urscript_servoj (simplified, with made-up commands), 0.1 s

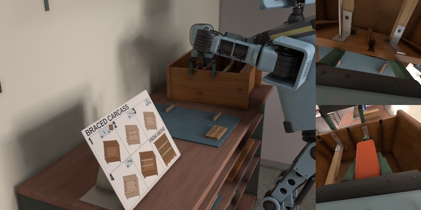R joints 93 27 -68 42 -44 86 -91, 616 -148 178, -15 90 -41, 98 18 2, 42. L joints 120 10 -101 77 -77 84 -14, 522 19 175, -1 1 -100, -98 -19 1, 110. Torso joints 466. Base. Camera -386 1723 750, 54 -76 -36, -82 -57 -2
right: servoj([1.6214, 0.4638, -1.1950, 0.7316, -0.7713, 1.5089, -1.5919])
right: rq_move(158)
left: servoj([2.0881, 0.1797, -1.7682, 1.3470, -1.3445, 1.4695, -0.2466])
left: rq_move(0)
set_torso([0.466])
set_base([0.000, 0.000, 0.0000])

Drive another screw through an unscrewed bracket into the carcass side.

right: servoj([1.6188, 0.4427, -1.2004, 0.7415, -0.7668, 1.4986, -1.5682])
right: rq_move(181)
left: servoj([2.0852, 0.1651, -1.7642, 1.3336, -1.3447, 1.4568, -0.2445])
